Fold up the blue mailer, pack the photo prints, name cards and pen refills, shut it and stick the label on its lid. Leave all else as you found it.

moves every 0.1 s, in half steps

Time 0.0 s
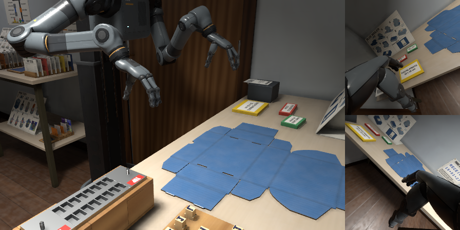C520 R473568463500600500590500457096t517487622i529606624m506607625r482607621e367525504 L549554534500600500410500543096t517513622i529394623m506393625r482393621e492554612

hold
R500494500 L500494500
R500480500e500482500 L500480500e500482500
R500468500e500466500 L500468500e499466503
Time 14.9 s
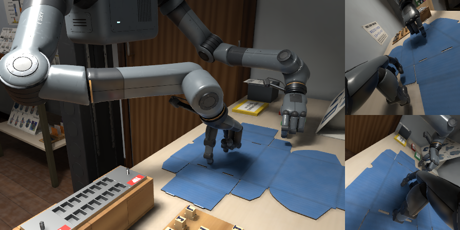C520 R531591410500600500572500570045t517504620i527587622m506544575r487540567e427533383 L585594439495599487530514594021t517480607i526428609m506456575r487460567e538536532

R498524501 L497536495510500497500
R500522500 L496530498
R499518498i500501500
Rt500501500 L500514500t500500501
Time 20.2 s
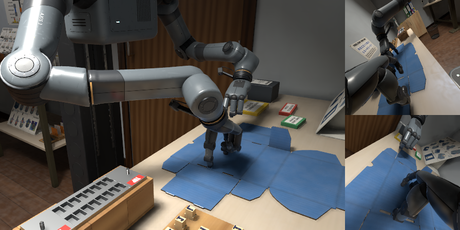C520 R531593410500600500572500570045t517505621i527588622m506544575r487540567e428533383 L546588465493598484539518591021t518480607i526428609m506456575r487460567e516539566

L484540544
L495516515
Rt499500500
L503502498
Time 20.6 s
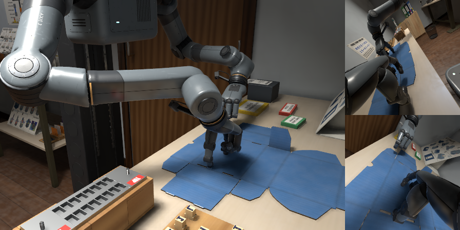C520 R531593410501600500572499570045t517504620i527588622m506544575r487540567e428533383 L545592468493598484539518590021t518480607i526428609m506456575r487460567e511539569

hold
L502502499500502500500
L503512498503502498500
Ri501505501 L506530494511500496500
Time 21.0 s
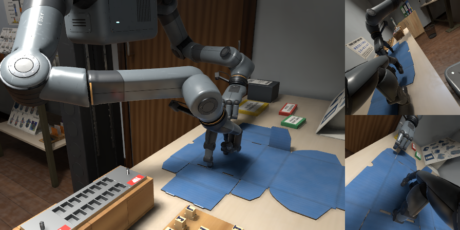C520 R531593410501600500572499570045t517504620i527588622m506544575r487540567e428533383 L545592469494599485540516590021t518480607i526428609m506456575r487460567e512539569

L505534493511500496500
Rt499501501 L503528494
L498518492
L492510486
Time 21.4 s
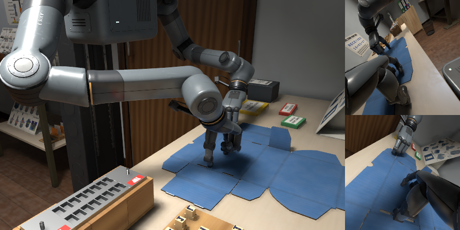C520 R531593410501600500572499570044t517505621i527588623m506544575r487540567e428533383 L545597467496599490540511591021t517480607i526428609m506456575r487460567e513540567

Ri500504499 L487508482
L487508482
L492508486t500500502
hold
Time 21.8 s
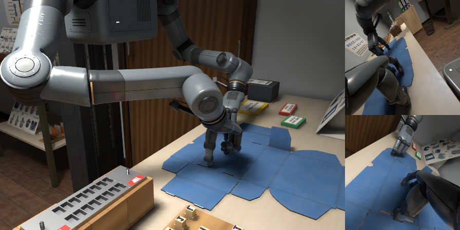C520 R531593410500600499572500570046t517505621i528590622m506544575r487540567e428533383 L543597465496599490540510591022t517480607i526428609m506456575r487460567e513541565

Ri500501500 L497502495498500504500
Rt498500499 L499494494491500505500
L500486496485500506500
Ri500500501 L500480496483500507500
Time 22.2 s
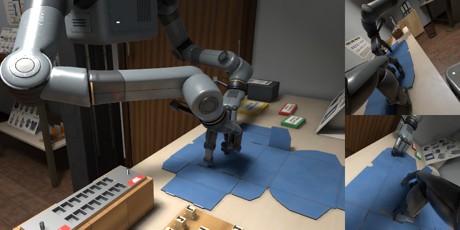C520 R531593410500600500572500570047t517504620i528590622m506544575r487540567e428533383 L543595464493599484540517590023t517482609i526428609m506456575r487460567e512541566

L497476495484500509500
Ri500500501 L496474493488500507500t501497499
Ri500499500 L495472487491500505500t501496498
Rt499502500 L491470484493500504500
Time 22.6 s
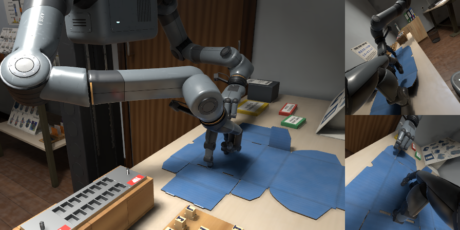C520 R531593410501600500572499570047t517503620i528589622m506544575r487540567e428533383 L542590464490597477539525589024t517482609i526428609m506456575r487460567e511540568

L488470479t501495498
L483472475500500500500t501495498
Rt499503500 L479476468t501495499
Ri500498501 L476480463504500500500
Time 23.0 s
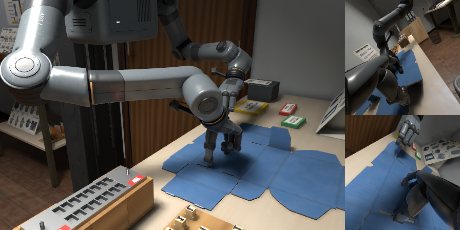C520 R531593410500600500572500570046t517504621i528590622m506544575r487540567e428533383 L539583459490597477539525588021t517479606i526428609m506456575r487460567e512540567

L473486460504500500500
Ri500497501 L472494459504500500500
L472504459503500498500
L473514460503498498500t500501502
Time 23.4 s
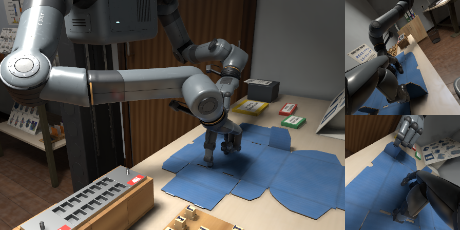C520 R531593410501600500572499570046t517504621i528590622m506544575r487540567e428533383 L533581450492598480540522589017t518475605i526428609m506456575r487460567e514542562

Ri499496500 L476524463504498500500t500503502
L479532468504500500500t500504503e490518471
Rt499503500i499495500 L484534472503500498500
L486538476503500498500t500502501
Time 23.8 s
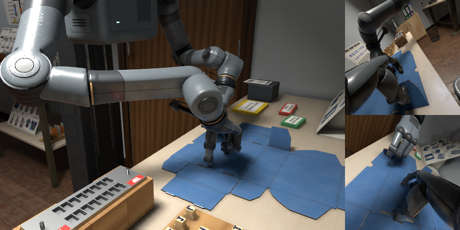C520 R531593410500600500572500570046t517504621i528589622m506544575r487540567e428533383 L528588444493598484540518590021t518479609i526428609m506456575r487460567e512546556

L491540480
Ri499494500 L495540487
L498530492t500501500
L500516496
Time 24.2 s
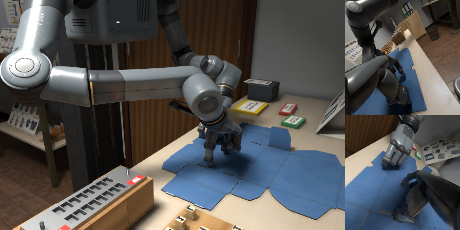C520 R531593410500600500572500570045t517504621i527589622m506544575r487540567e428533383 L527594442493598484540517590021t518480608i526428609m506456575r487460567e511547553

Lt500501500
Rt500503500
Ri500494501
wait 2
R495482484t500505494i500493492 L499470498t499507501i500494500
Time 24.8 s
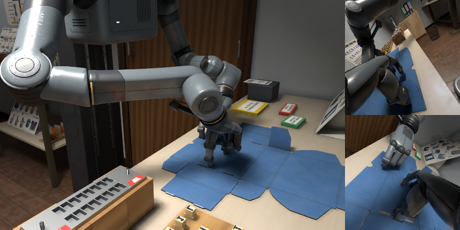C520 R531593410500600500572500570043t517506621i527586622m506544575r487540567e428533383 L527594442493599484540517590022t518481607i526428609m506456575r487460567e511547553

R493448467502502499500t500511486i499489486 L502436496500500500500t499515508i501489507
R493442444507506492500t500510487i499492488 L515422494503500498500t499521514i501484515
R484464424512510489500t500509493 L527432491507502496500t500519513i501483513
R485490410513512486500t501507499i500492497m500500498r500500498 L544450484511502496500t501509507i501490507e547490461
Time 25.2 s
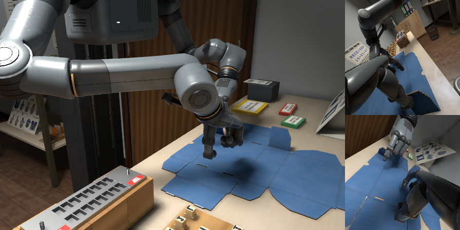C520 R528583397506600505575492566025t517518608i527575609m506544575r487540567e422529379 L531579441495599488541513590056t516504622i528407624m506456575r487460567e517546552

R494506406513512486500t500502500i500498500m500500499r500500499e478496501 L557470479515504494500t501501502i501495502e551488452
R513518410510510490500t501504498i500496499 L566494474517504493500
R531526418506508494500t501511496i499491497m500500498r500500498 L565516472515502494500
R544530424501506497500t500499500i500499501m500500501r500500501 L549542477510502497500
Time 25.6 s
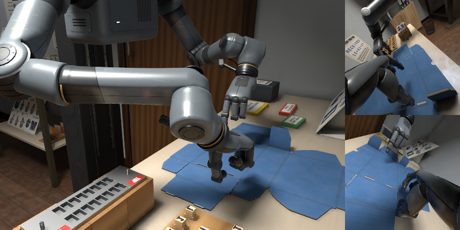C520 R531587380514598511578483560015t518524606i526568607m506544573r487540565e423528379 L543578436499600498543502590056t517503623i528404625m506456575r487460567e527543541

R546530432499506498500t499496501i500504502 L533560481
R530518460 L516544488501500497500
R509506488
R498500501498500501500 L498500501
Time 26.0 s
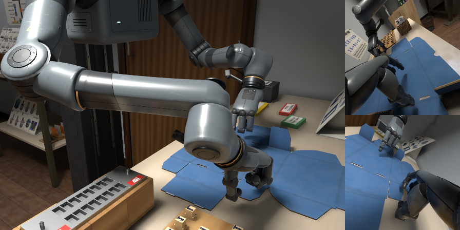C520 R538591371514598511579482558021t517521607i526572609m506544575r487540567e432529379 L547587433500600500544500590056t517503623i528404625m506456575r487460567e529543536

R497500502
hold
hold
hold
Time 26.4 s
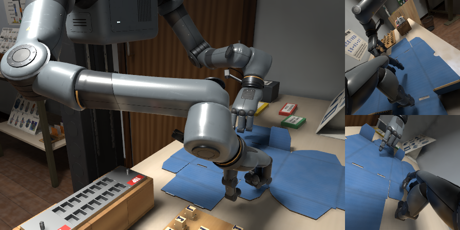C520 R538591371514598510579483558021t517520607i526572609m506544575r487540567e432529379 L547587433500600500544500590056t517503623i528404625m506456575r487460567e529543537

R500502500 L500500500
L500500500
R500500500
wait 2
R503518501496500505500 L499518498
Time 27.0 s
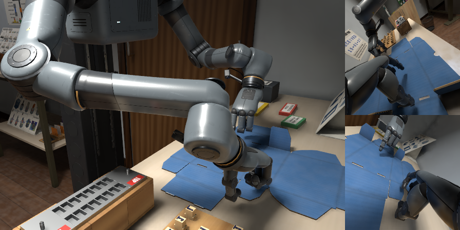C520 R538591371514598510580483558021t517520607i526572609m506544575r487540567e432529379 L547587433500600500544500590056t517503623i528404625m506456575r487460567e529543537

R504536502492498509500 L499536498
R505538504493498508500 L498544497
R504530502 L498540497500498500500
R501518502 L499526498
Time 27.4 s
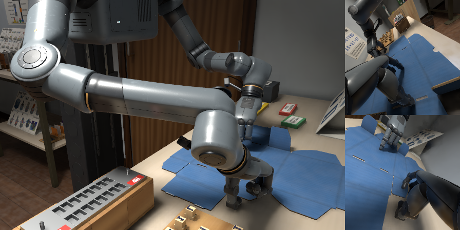C520 R538597371509599506580489559021t517521606i526572609m506544575r487540567e436530380 L547593432500600499544501590056t517503623i528405625m506456575r487460567e527544535

hold
Rt501499502 L501524502
Ri500501500
hold
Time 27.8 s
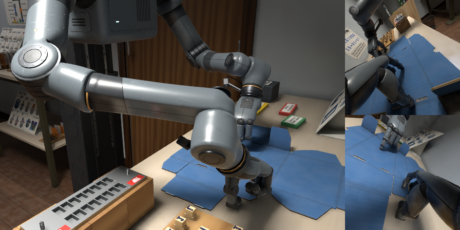C520 R538597371509599505580490559020t517521606i526572609m506544575r487540567e437530380 L546593432500600498543501590056t517504623i528405625m506456575r487460567e527544535

R501512502t501498503 Lt500499501i500498499
R502508503
R506508510
R512508516 Lt501499501
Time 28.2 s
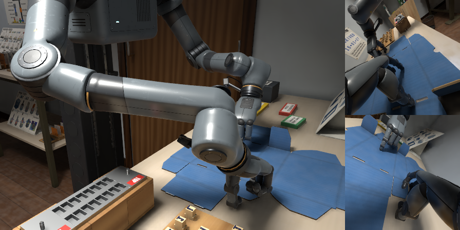C520 R539597372509599506580490559022t517520608i526573609m506544575r487540567e437530380 L546593432500600499543501590056t516504624i528406625m506456575r487460567e527544535

R514510520 Li500497500
R512510516t502499501
R508510509 Lt501499500
R505508504t502500501
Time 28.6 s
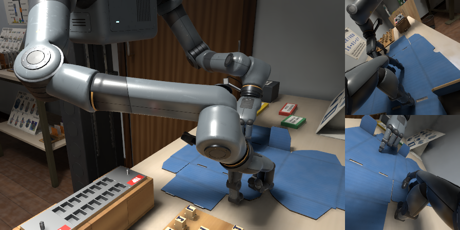C520 R540596375509599506580490560023t517519608i526573609m506544575r487540567e437530381 L546593432500600499543501590056t517503624i528406625m506456575r487460567e527544535

R503500501506500494500 Lt501499499i500496500
R502490499508500491500
R502484499511502487500t501502500
R503480501511502487500
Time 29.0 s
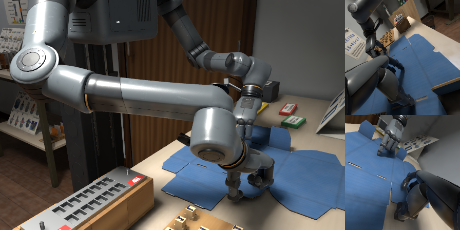C520 R540594375516598511579481558024t518518609i526573609m506544575r487540567e435531381 L547593432500600499543501590056t517503623i528405625m506456575r487460567e527544535

R504478502509500488500t500504498
R506476503508500491500
R509474508506500494500t501505498
R514472513505500497500 Li501496499
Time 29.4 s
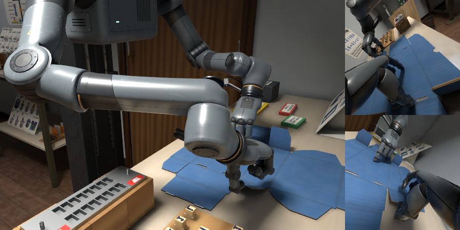C520 R541588376522596515578473557023t517519608i526573609m506544575r487540567e433531381 L547593432500600499543501590056t517503623i528405626m506456575r487460567e527544535

R517472518502500499500t501505499
R520474523499500503500 Li501495499
R526478529498500504500
R528484532498500504500t500504500 Lt501498501
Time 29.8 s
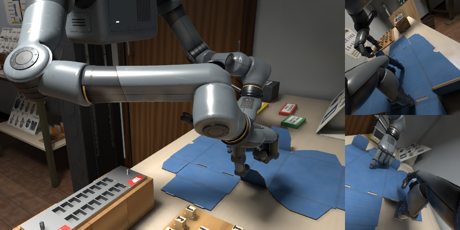C520 R544582381521597515578475558021t518521607i526573609m506544575r487540567e433530381 L547593432500600499543501590056t517503623i528405625m506456575r487460567e527544535

R530492536498500504500 Li501495499
R532500539498500504500
R534510538498500504500t499500501
R530520536498500504500e526502506 Li500497499
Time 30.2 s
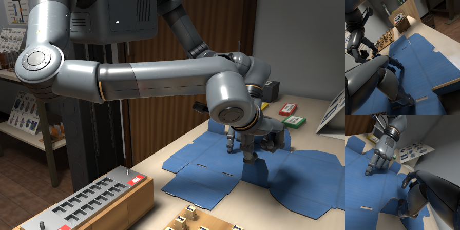C520 R551581390518598513578478558017t518525606i526573609m506544575r487540567e438531382 L547593432500600499543501590057t517503624i528403625m506456575r487460567e528544535

R527530531498500504500t498497502
R524538525498500504500t499496502
R519538521498500504500t499497501
R517538518498500504500t500497501
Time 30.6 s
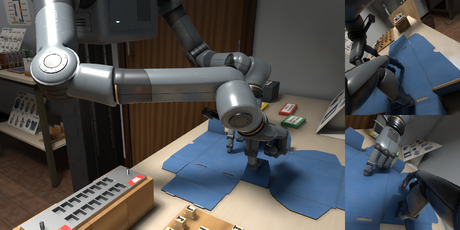C520 R555588395515598511579482559021t517521608i526573609m506544575r487540567e443532384 L547593432500600499543500590057t517503624i528403624m506456575r487460567e528544535

R512540514 Li500498500
R509538508
R506526503 Lt500498500i500499500
R504504500
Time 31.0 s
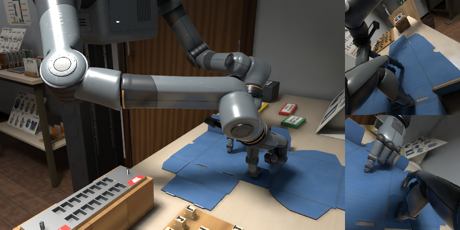C520 R556594397514598510579482559022t517520608i526573609m506544575r487540567e446534386 L547593432500600499543501590057t517503624i528403625m506456575r487460567e528544535

R502460499
R499422498t500500499 Li500499500
R477416497
R451434498501498502500t500501499
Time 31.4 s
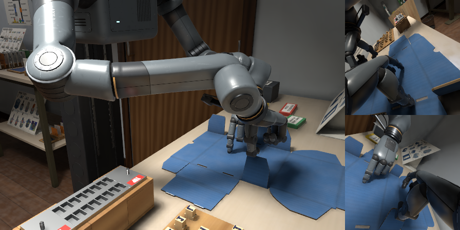C520 R553579397515598510579482559022t517519607i526573609m506544575r487540567e442531383 L547593432500600499543501590057t517503623i528403625m506456575r487460567e527544535

R422464501501496502500t500501500
R405486499501496502500 Li500500501
R396500500501496502500 Lt500497501
R396502500503494501500
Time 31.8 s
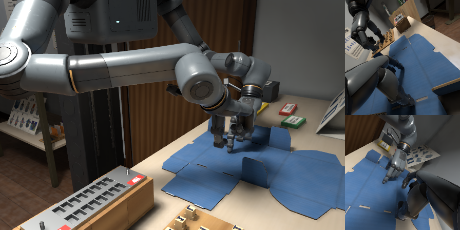C520 R532575398514598510577483561022t517520608i526573609m506544575r487540567e423528379 L547593432500600499543501590057t517503623i528404626m506456575r487460567e527544535

R396512500503494501500 Li500500499
R399524501501494502500 Lt500495501i500501500r500500499
R406540501501494502500 Lt500490501i499506501m500500498r500500497
R414554503501494502500 Lt500485502i499512502m500500497
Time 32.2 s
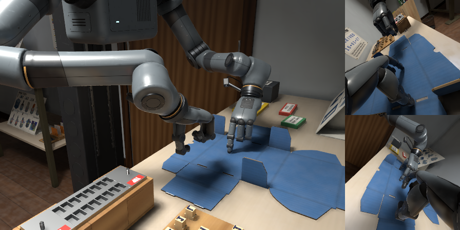C520 R510581399514598511575482564022t517520608i526573609m506544575r487540567e403523381 L547593432500600499543501590057t517503624i528404625m506456574r487460565e527544535

R419564503501494502500 Lt500487501i499511501m500500497r500500497
R425564502501494502500 Lm500500497r500500497
R453540499 Lt501485501i499513501m500500497r500500497
R486516499501498502500 Lt501487501i499511501m500500497r500500497
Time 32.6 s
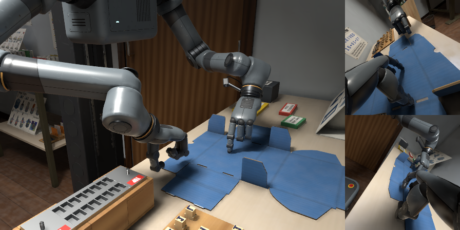C520 R497591399514598511573482566022t517520608i526573609m506544575r487540567e392520385 L546593432500600499543501590055t516502624i528405625m506456570r487460562e527544535

Lt501489501i500508501m500500497r500500497
Lt501493501i500506501m500500497
Lt501495501i500504501m500500497r500499498
Lt501497501i500503501
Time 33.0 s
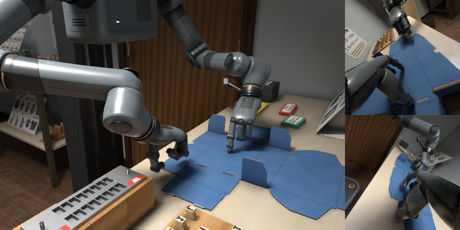C520 R497591399513598512573483567022t517520608i526573609m506544575r487540567e392521385 L546593432500600499543501590054t516501624i528405626m506456566r487459558e527544535

Li500502500m500500501r500499500
R505502497 Lt501495501i500504501r500500501
Lt501491501i500508501m500500501r500499501
Lt501489501i500510501m500500498r500499499
Lt501487501i499512501r500499498
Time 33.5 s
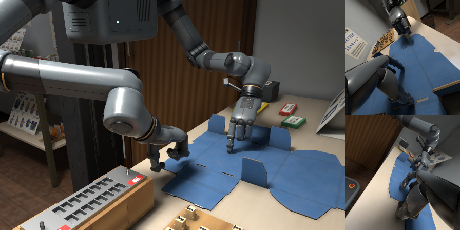C520 R498591399513598512573483567022t517520608i526573609m506544575r487540567e393521385 L546593432500600499543501590054t516501624i528405626m506456567r487458559e527544535

Lt501486501i499513501m500500497
R504510500498500504500 Lt501487501i499512501m500499498
R506528503493500508500 Lt501488501
R509536504491500508500 Li499511501
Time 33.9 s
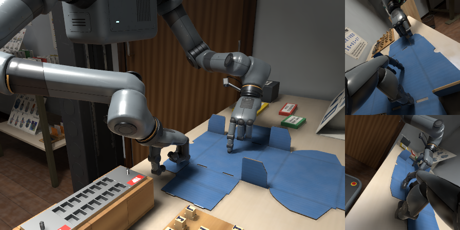C520 R498594400510599509573486567022t517520608i526573609m506544575r487540567e394522385 L546593432500600499543501590054t516501624i528405626m506455564r486458557e527544535

R507530505496500505500 Lt501489501i499510501r500499499
R508518507 Lt501490501
R511508512 Lt501491501i500509501
R514508517
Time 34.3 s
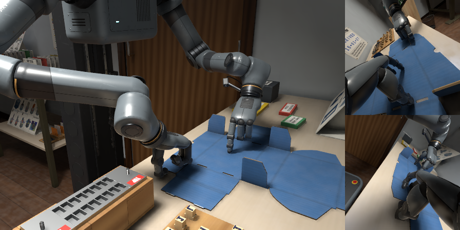C520 R500597402508599507573489567022t517520607i526573609m506544575r487540567e396524385 L546593432500600499543501590054t516501624i528405626m506455564r486457556e527544535

R514508517 Li500508501
R510508513 Lt501492501
R507506508
R505502504503500498500t501501501
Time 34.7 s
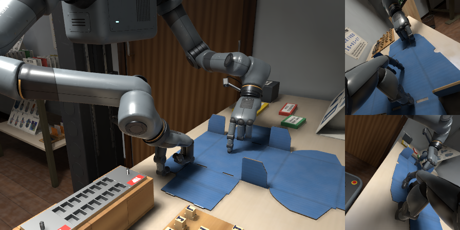C520 R501597403508599507573490567023t516519607i526573609m506544575r487540567e397525386 L546593431500600499543501590054t516501624i528406626m506455564r486457556e527544535

R505494504508500493500
R504486502510500490500t502502500
R504480502513500486500t502503500
R505476504514500488500t502504499
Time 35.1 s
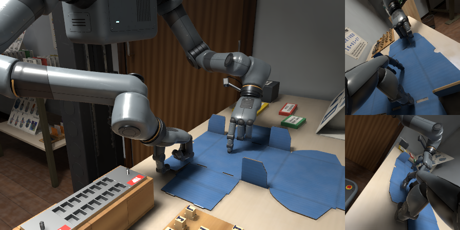C520 R501593403516598514572479566024t517518609i526573609m506544575r487540567e395524386 L546593431500600499543501590054t516501624i528406626m506455564r486457556e527544535

R506474506511500491500
R508472509508500493500t502505498
R511472515t502506498
R515472519503502498500
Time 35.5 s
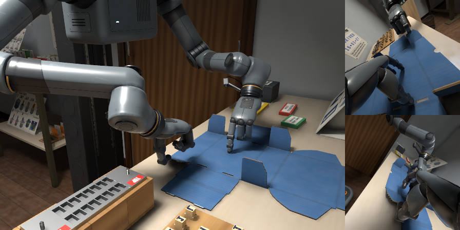C520 R502587405520597517571474566023t517519607i526573609m506544575r487540567e393523386 L546593431500600499543501590054t516501624i528406626m506455564r486457556e527544535

R518472524t502506499
R522476531499500503500 Li500507501
R527480535498500504500t502505500
R529486539498500504500
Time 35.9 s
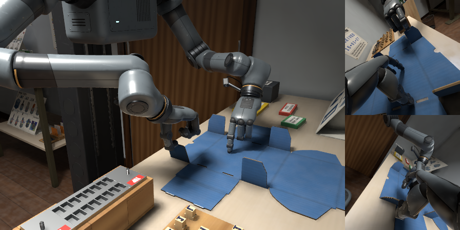C520 R506581411518597516571476566019t518523606i526573609m506544575r487540567e395523385 L546593432500600499543501590054t516501624i528406626m506455564r486457556e527544535

R530494540498500504500
R530504540498500504500
R529512539t500499502
R527522535498500504500t500497502 Lt501491501i500508501
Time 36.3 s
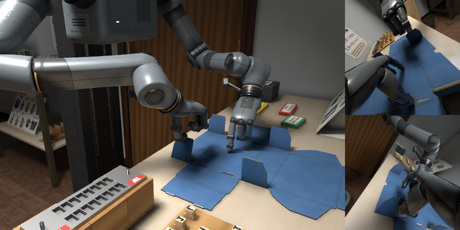C520 R512582419516598514572479566017t519525607i526573609m506544575r487540567e401528386 L546593432500600499543501590054t516501624i528405626m506455564r486457556e527544535

R524532530498500504500t499495503
R522534526498500504500t499496502
R516538521498500504500t499497501
R516538516t499498500
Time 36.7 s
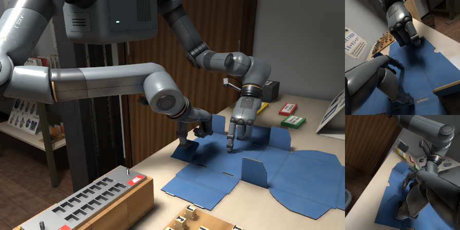C520 R516589425513598512572482567022t518520609i526573609m506544575r487540567e407534389 L546593432500600499543501590054t516501624i528405626m506455564r486457556e527544535

R513540511
R507532505
R504516502
R503482501
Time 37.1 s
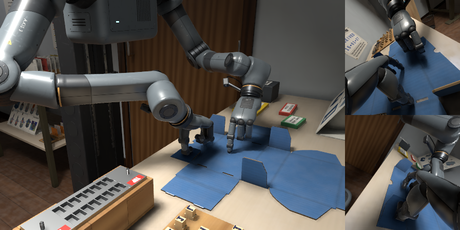C520 R517594426513598512572482567022t517520608i526573609m506544575r487540567e408536390 L546593432500600499543501590054t516501624i528405626m506455564r486457556e527544535

R503438498
R499412494496502498500
R486418492490502494500t500500499
R471448486482502489500t500501499
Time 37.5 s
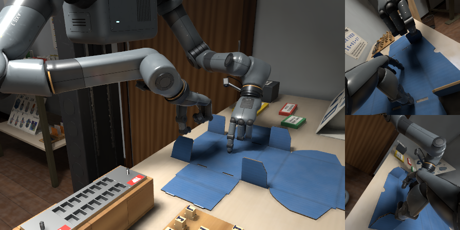C520 R515578425515598508573483567022t517520608i526573609m506544575r487540567e405532387 L546593432500600499543501590054t516501624i528405626m506455564r486457556e527544535

R462482478477502483500
R456504475473502481500
R452510477470502480500
R452512477470504480500
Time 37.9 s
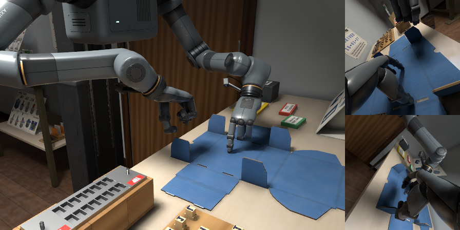C520 R504577419530594486572487568022t517520607i526573609m506544575r487540567e390526391 L546593432500600499543501590054t516501624i528405626m506455564r486457556e527544535

R454512476469504479500
R464508482477502483500
R483506491487500494500
R500504496
